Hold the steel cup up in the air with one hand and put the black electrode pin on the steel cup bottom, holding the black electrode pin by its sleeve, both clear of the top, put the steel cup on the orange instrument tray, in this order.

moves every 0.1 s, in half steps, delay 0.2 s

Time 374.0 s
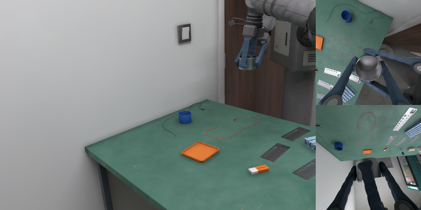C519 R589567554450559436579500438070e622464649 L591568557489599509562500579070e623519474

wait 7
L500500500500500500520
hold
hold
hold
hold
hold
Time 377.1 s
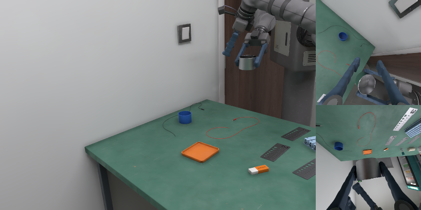C519 R589567555450559436579500438069e622464649 L568554562480583553537457582055e630528468

L448606543494464455500
L454612546488462457500
L458616546481460462500
L461618549475458468500
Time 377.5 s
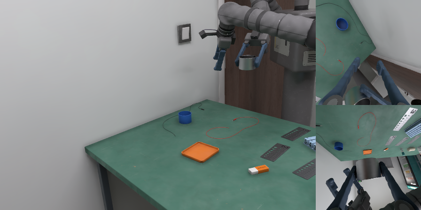C519 R589567555450559436579500438069e622464649 L558571570494586551506450586055e615531477

L463618549470456473500e412506578
L467618549466456479500
L472616546463458485500
L478610544461460490500
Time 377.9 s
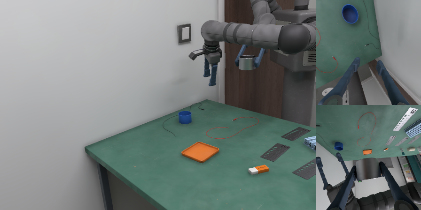C519 R589567555450559436579500438069e622464649 L551593578502593536473465590055e599533490

L482598541462462494500
L485584537466468499500
L489568529470474501500
L492554523476478504500
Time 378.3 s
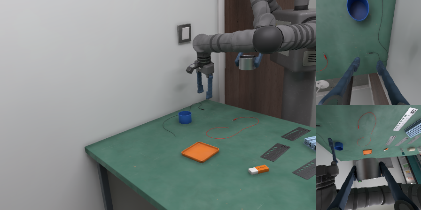C519 R589567555450559436579500438069e622464649 L547612586502599515450488586055e586535507

L495536516482486504500
L497520508490492503500
hold
hold
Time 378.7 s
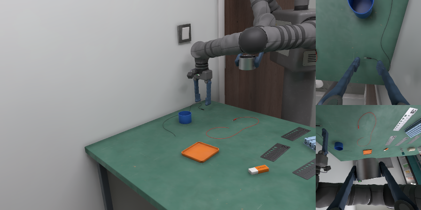C519 R589567555450559436579500438069e622464649 L546621590500600501440500580055e581536517

hold
L496506504506498503483
L491510505508496505500
L489516505509496507500
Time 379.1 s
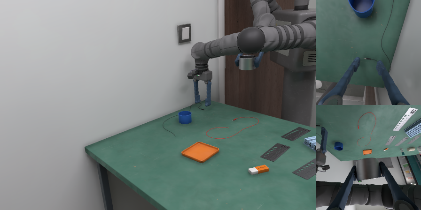C519 R589567555450559436579500438069e622464649 L546622590499600500439499579055e581537517

L489516505509496509500
L494516503509496507500
L496516502508498505500
L498514500504498502500
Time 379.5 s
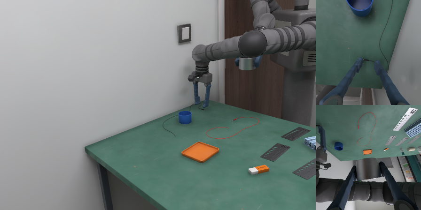C519 R589567555450559436579500438069e622464649 L544624591495600506437492578038e583540514

L498514500
L500512500
L500512500
L500510500
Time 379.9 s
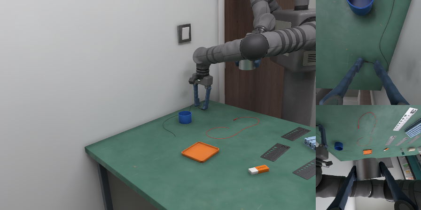C519 R589567555450559436579500438069e622464649 L544627591494600508437490577038e583542513

L500508500
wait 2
L502506498
hold
L502506496
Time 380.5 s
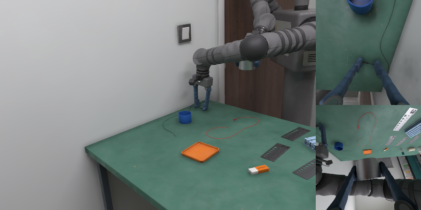C519 R589567555450559436579500438069e622464649 L544628591494600507437490577038e583542513

L504506496
L505506494
L505506494
hold
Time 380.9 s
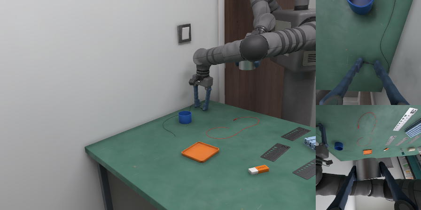C519 R589567555450559436579500438069e622464649 L544628591494600507437490577038e583542513

hold
hold
L502506498
hold
